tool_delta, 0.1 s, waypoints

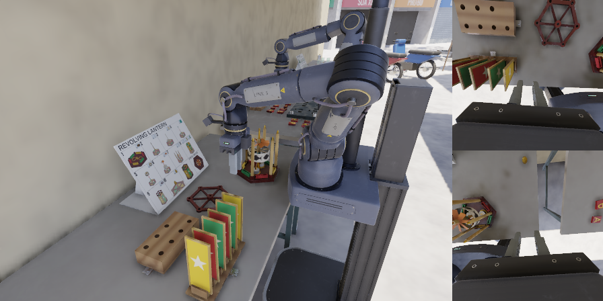R 274 312 1351, 0 100 0, 43 0 90, 28. L 21 394 700, 1 100 1, 47 -1 88, 20. Base. Camera 1460, -1 43 90, 100 2 0

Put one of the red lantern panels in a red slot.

R500501500 L494446510501500502500 B501500500
